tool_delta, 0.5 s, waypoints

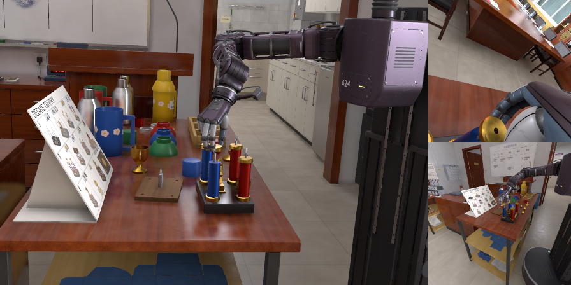R 18 313 1259, 0 100 0, -52 0 -85, 30, tips 13 16 104, 20 59 106, 6 59 105, -8 36 47, -18 35 43. Base. Camera 1245, 1 23 97, 100 -5 0

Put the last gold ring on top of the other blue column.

R500500510499500501486t501512498i499493499m500493498r500499501l500500500 B500501500
